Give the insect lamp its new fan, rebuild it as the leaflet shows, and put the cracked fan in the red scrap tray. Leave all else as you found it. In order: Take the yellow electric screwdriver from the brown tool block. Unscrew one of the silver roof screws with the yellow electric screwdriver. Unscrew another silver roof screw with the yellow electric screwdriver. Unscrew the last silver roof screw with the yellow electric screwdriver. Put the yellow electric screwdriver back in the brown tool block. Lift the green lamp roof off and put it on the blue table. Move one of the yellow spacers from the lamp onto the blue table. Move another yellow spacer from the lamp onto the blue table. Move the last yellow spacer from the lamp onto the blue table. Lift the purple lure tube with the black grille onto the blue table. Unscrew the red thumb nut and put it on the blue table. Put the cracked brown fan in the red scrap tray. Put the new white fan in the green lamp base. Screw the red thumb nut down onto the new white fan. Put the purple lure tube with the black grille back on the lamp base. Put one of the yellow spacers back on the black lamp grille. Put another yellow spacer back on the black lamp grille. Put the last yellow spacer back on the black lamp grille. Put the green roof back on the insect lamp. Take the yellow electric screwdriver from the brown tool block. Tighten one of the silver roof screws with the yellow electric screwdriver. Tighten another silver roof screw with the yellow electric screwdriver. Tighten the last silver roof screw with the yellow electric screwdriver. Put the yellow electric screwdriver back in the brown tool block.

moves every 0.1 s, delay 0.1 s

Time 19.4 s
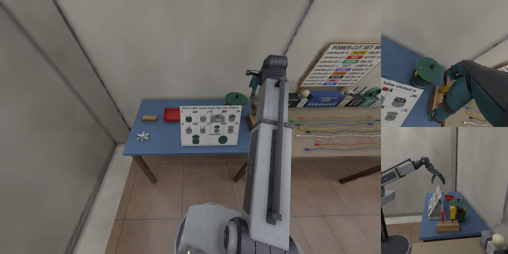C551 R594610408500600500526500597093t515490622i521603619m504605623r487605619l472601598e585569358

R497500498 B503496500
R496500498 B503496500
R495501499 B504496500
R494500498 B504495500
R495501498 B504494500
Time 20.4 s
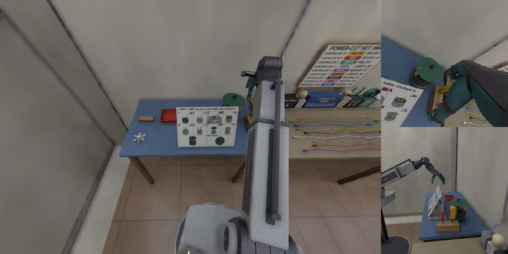C550 R587608408500600500528500596093t515490622i521603619m504605623r487605619l472601598e577568358

R491501496 B506492501
R490501496 B507492500
R490500496 B507491500
R491501496 B507491500
R490500495 B507491500
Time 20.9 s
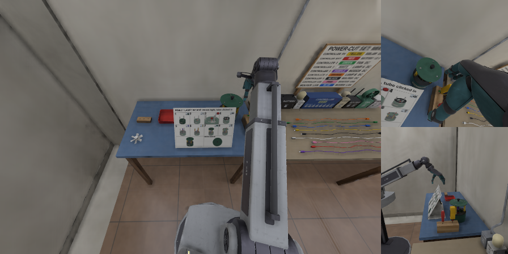C549 R578610406500600500529500596093t515490622i521603619m504605623r487605619l472601598e569570356

R488500495 B508490500
R488500495 B508490500
R489501495 B509489500
R488501495 B509489500
R488501495 B509489500
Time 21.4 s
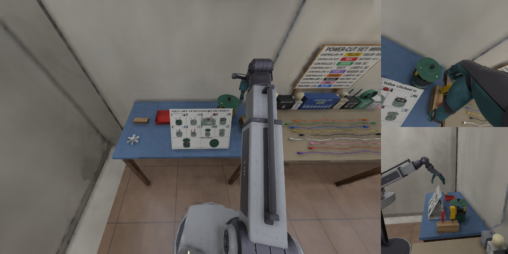C550 R575605403500600500526500596093t515490622i521603619m504605623r487605619l472601598e568565352

R487500494 B509489500
R487500494 B509488501
R487500495 B509488501
R487501494 B510488500
R486501494 B510488500
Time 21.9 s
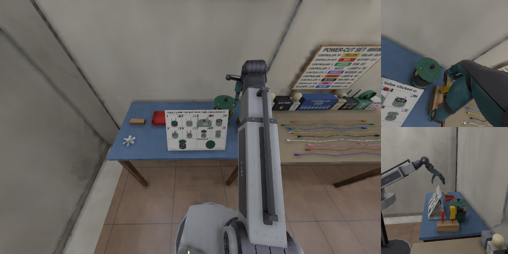C551 R563613399500600500526500597093t515490622i521603619m504605623r487605619l472601598e557574349

R486501494 B510487500
R485500494 B510487500
R486501494 B511487500
R485501494 B511487500
R486500494 B511486500
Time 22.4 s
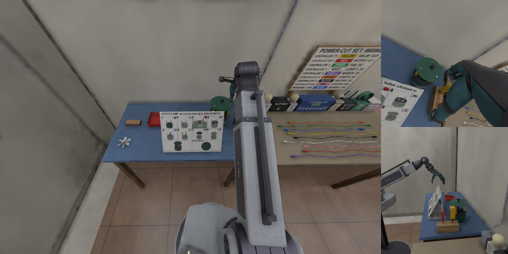C550 R555608398500600500527500596093t515490622i521603619m504605623r487605619l472601598e551569347

R485500493 B511486501
R485500493 B511487501
R484501493 B511487500
R484501493 B511486500
R485500493 B511486500
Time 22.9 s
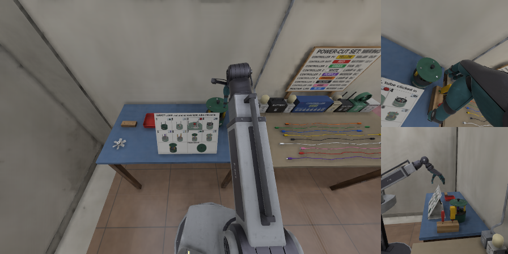C550 R552610392500600500528500596093t515490622i521603619m504605623r487605619l472601598e548571342

R484500494 B511486500
R484501494 B511486500
R485501493 B511486500
R485501493 B511486500
R484501493 B511486501
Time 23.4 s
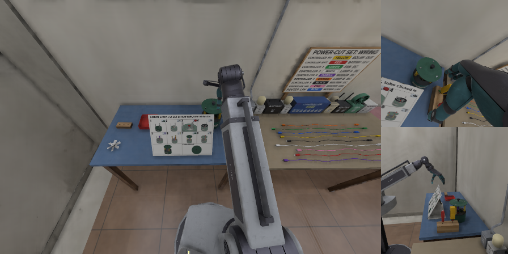C551 R539609386500600500527500596093t515490622i521603619m504605623r487605619l472601598e538571336

R485500494 B511486501
R484500494 B512486500
R485500493 B512486500
R485501493 B511486500
R485500493 B510486500
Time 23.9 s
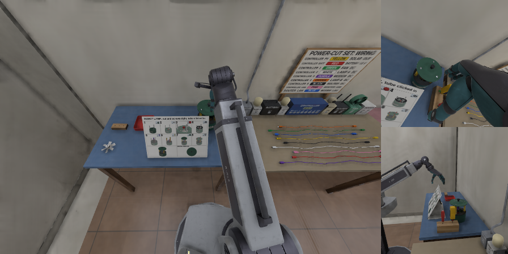C550 R535609388500600500527500596093t515490622i521603619m504605623r487605619l472601598e535571339

R485500494 B511486500
R486500494 B511487500
R486501494 B511487501
R485501493 B510487501
R486500494 B510487500
